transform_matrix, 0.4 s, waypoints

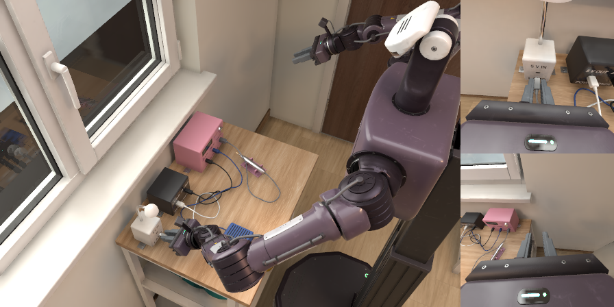R 440 -436 339, 81 13 -57, 16 -99 0, 22. L 601 260 57, 82 -1 -57, -1 -100 0, 13. Base. Camera 107 792 1309, 28 -57 -77, -90 -43 -1
right matrix: 0.564 0.156 0.811 0.440 0.092 -0.988 0.126 -0.436 0.821 0.003 -0.572 0.339; gripper: 0.022
left matrix: 0.569 -0.011 0.822 0.601 -0.006 -1.000 -0.009 0.260 0.822 0.001 -0.569 0.057; gripper: 0.013
base: 0.000 0.000 0.000

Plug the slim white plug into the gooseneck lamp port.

left matrix: 0.569 -0.011 0.822 0.606 -0.005 -1.000 -0.009 0.259 0.822 0.001 -0.569 0.057; gripper: 0.000
